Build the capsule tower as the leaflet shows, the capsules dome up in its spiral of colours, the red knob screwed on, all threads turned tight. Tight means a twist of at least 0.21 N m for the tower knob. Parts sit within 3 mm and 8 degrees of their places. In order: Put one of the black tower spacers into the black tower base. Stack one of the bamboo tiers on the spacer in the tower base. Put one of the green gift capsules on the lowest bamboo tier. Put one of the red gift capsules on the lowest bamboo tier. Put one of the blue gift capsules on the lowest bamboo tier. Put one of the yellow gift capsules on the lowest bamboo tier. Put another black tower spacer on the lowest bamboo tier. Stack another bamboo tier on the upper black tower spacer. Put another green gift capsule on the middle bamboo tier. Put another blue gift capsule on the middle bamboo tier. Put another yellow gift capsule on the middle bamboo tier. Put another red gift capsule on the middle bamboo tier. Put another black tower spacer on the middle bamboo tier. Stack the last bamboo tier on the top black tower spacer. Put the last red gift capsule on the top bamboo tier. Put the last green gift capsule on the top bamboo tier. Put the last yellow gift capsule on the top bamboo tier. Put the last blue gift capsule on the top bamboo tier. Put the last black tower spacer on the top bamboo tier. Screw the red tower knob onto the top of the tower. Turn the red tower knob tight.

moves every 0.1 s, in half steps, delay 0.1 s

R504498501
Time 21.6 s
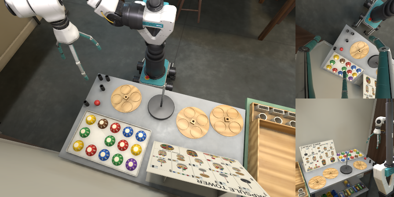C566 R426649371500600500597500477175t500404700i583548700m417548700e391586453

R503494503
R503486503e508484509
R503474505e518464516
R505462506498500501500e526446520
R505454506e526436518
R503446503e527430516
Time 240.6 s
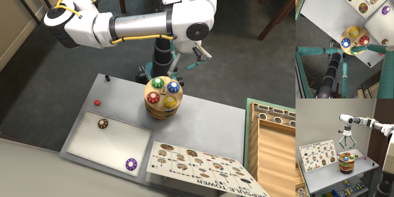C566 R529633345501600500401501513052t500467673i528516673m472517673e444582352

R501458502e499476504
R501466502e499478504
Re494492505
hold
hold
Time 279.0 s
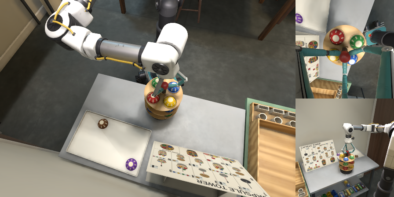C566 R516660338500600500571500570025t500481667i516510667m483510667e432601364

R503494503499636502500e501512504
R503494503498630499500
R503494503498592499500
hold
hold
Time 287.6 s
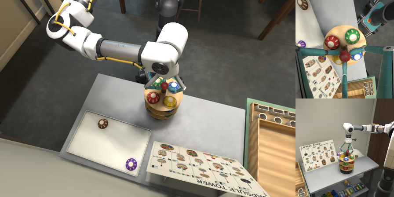C566 R516660338500600500579500562032t500477667i520511667m481511667e432599364

R503498503500364500500
R501498502500364500500
R501498502500364500500
R501496502500362500500t500499501
R501496502500362500500
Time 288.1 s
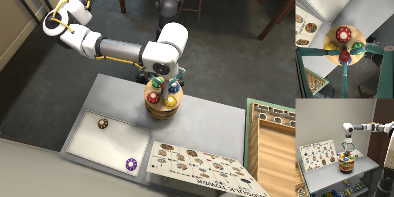C566 R516660338500600500497500600033t500477667i520512667m480512667e432597363

R501498504500364500500m499500500
R501498502500364500500
R501498502500364500500
R501498502500364500500
R501496502501364498500
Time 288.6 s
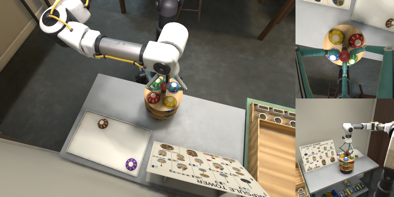C566 R516660338499600500412500548034t500476668i520512667m479512667e431593362

R501496502501362498500e492480500
R501498502500362500500
R501498502500364500500
R501498502500364500500
R501496502500364500500
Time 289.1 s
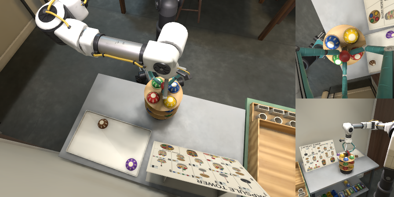C566 R516660338500600500414500449035t500476668i520512667m479512667e431590362

R501498502500364500500
R503498505502364501500
R503498503502362501500
R501496502500362500500
R501498502500362500500
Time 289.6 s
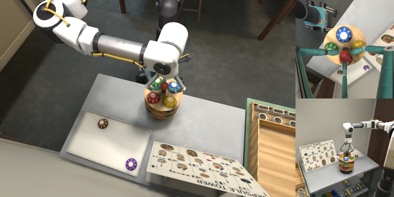C566 R516660338500600500500500400035t500476668i520512667m479512667e431588361

R501498502500364500500
R501498502500372500500t500503500i498499500m502499500
R501500502500418500500t500505500i496498500m504498500
R501500502500474500500t500505500m504498500
R501500502500542500500t500501500i496497500m504498500e495498503
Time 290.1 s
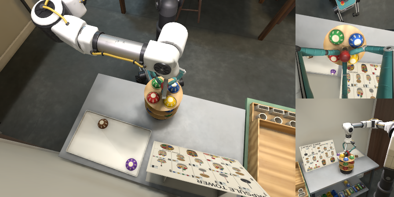C566 R516660338500600500582500442030t500479668i519511667m481511667e430586361

R501500502500588500500t500503498i497498498m503498498
R501500502500614500500t500508495i491495495m508495495
R501500502500624500500t500513493i486493492m513492492
R501498502500626500500t500512493
R501498502499626502500t500511494i486492492m513492493
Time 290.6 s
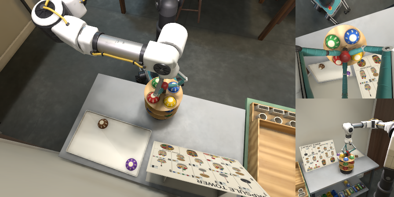C566 R516661338500600500528500404026t500481666i517510667m483510666e430587361

R501496502499626502500
R501496502500626500500
R501496502500626500500
R501496502498624499500
R501496502500624500500
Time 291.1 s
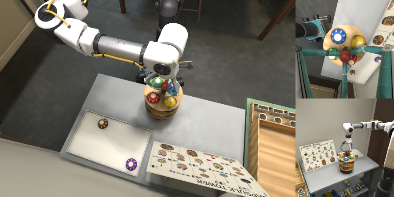C566 R516661338500600500445500416026t500481666i518510667m483510666e431590362

R501496502500626500500e494504505
R501496502500626500500
R501496502499626502500
R501496502499626502500
R499496502500624500500
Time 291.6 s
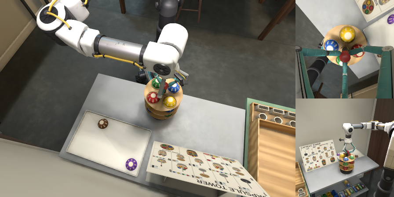C566 R516661338500600500400500496026t500481666i518510667m483510666e431591362

R499496502498614499500i485493492m512491493
R499496502498604499500
R501496504499598502500
R501496504500596500500
R501496504500596500500
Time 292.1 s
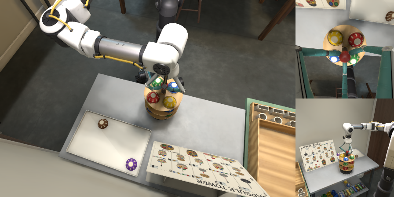C566 R516661338500600500431500572026t500481666i517509667m483510666e431594363

R501496504500594500500
R501496504499594502500
R501496504499594502500t500511495i484495492
R501496504498596501500
R501496504498590499500m511488493
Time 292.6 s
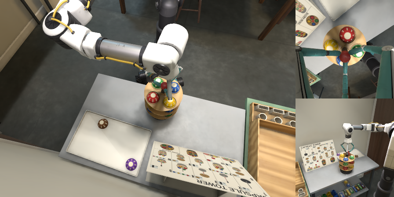C566 R516661338500600501495499600026t500481666i518508667m484512666e432597363

R501496504498564499500
Rt500510495i482498491m509486493
hold
hold
R501496502500502500500i482499491
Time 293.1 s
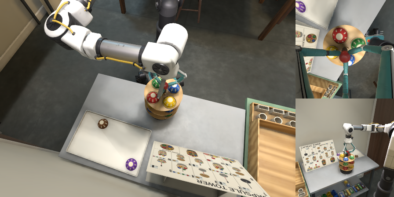C566 R516661338500600500536500593026t500481666i518507667m485513666e432599364

hold
Ri482500491m509485493
hold
hold
hold
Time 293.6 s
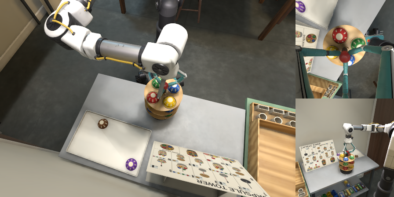C566 R516661338500600500536500593026t500481666i518508667m484512666e432599364

R503498505i482500491m509484493
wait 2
R501498504500526500500
R501498502499548502500e498498501
R501496502499566502500
R503496503499566502500
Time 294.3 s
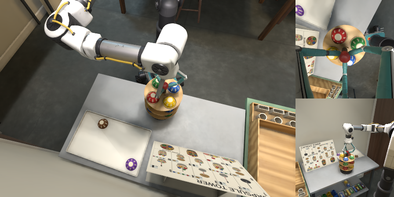C566 R516661338500600500547500588025t500481666i516509666m483510666e432599364

R503496503500548500500
hold
R503496503500510500500
hold
Rt500510496i482500491m509485492
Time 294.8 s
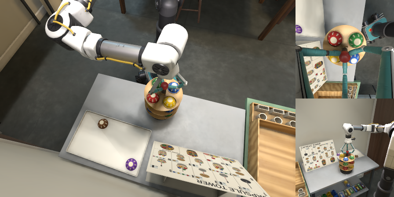C566 R516661338500600500571500571025t500481666i517509666m483510666e432599364

Rt500507497i488497494m508491495
Rt500503499i495500498m503496498
Rt500499500i501500500m500500501
R501498504m499500500
Rt500498499i501502500m498500500
Ri501502500m497501500
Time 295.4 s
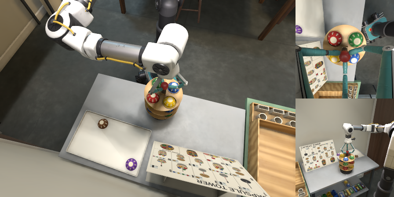C566 R516661338500600500572500570029t500479667i519509667m483511667e432599364

Rt500496500i504503500m495502500
R501498502t500495501
Rt500496501i503502500
hold
R501494502
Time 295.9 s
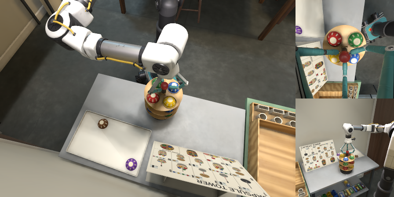C566 R516661338500600500572500570040t500474667i523513667m478514667e432599364

R501478502
R501462502
R501454502
R501458502
R495464503500496500500
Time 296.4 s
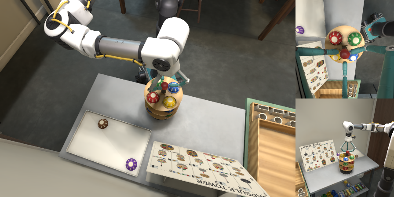C566 R516655338500600500572500570040t500474667i523513667m478514667e432598363

R489470503500492500500
R478476504500488500500
R469480506500482500500
R452482507500474500500
R440480508500466500500
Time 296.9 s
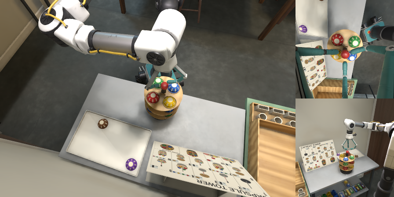C566 R510649339500600500564500577040t500474667i523513667m478514667e428594365

R427480508500462500500
R423480509500460500500
R423480507500464500500
R431478507500470500500
R446478505499480502500
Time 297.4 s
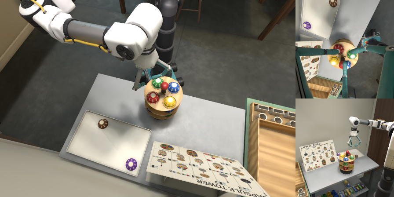C566 R495646340500600500542500591040t500474667i523513667m478514667e416589373

R463480506499488502500
R480486505
hold
hold
hold
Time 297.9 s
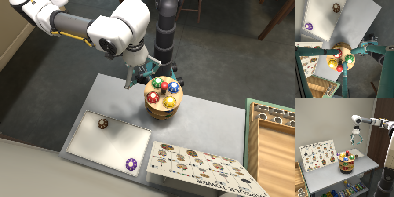C566 R488643340500600500535500594040t500474667i523513667m478514667e410585378

hold
hold
R501500502
hold
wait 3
R503498503
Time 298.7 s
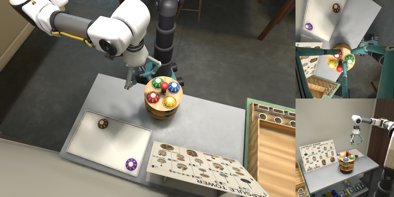C566 R488643340500600500536500593040t500474667i523513667m478514667e410585378

hold
hold
hold
hold
hold
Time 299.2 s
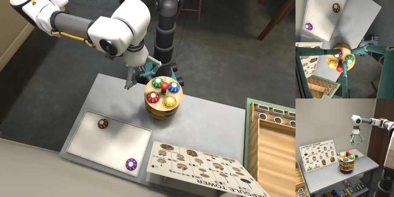C566 R489644340500600500536500593040t500474667i523513667m478514667e410586378

done
